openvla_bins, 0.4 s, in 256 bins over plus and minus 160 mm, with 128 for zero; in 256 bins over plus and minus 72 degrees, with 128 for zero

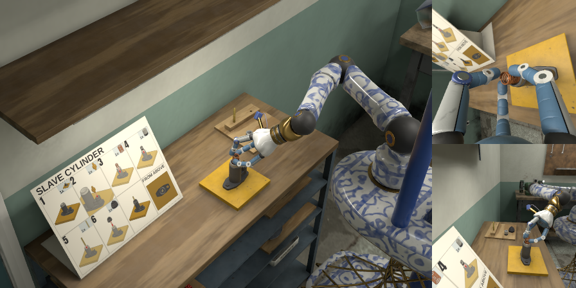R 63 37 1820, -79 40 47, 61 61 51, 18, tips 0 -15 144, 17 7 146, -17 6 146. Camera 1381, 0 -74 -67

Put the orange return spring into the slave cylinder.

128 132 132 128 128 128 55 128 120 130 137 133 130 118 134 131
